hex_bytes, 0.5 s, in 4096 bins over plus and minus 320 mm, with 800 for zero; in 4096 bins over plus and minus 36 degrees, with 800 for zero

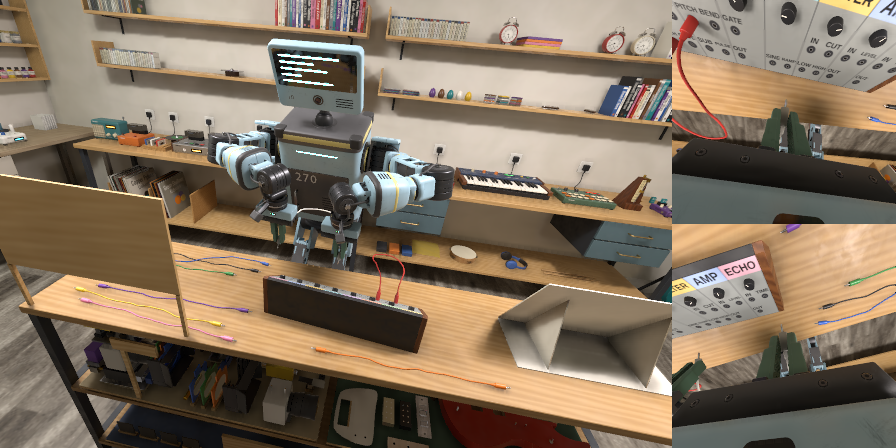R -136 506 829, 4 99 15, -96 -1 28, 11. L 57 543 820, 4 99 17, -96 -1 28, 11. Base. Camera 719, 4 47 88, 100 -8 0

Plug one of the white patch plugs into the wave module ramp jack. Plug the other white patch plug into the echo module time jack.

7FA7F38067F67F97E3FFF8B87EC96D8007F47E3FFF800800800
